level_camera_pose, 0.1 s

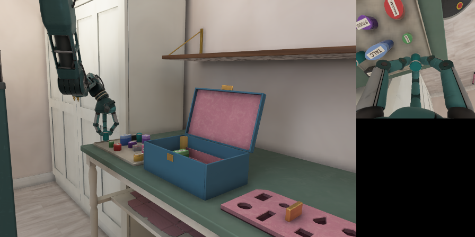R -331 285 1249, 0 100 0, -98 0 18, 23, tips 0 -20 152, 17 10 152, -17 10 152. Base. Camera 349, 0 17 99, 100 -2 0
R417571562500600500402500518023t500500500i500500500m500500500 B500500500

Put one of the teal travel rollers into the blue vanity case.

R422564557500600500402500522009t500507497i490494495m510495495
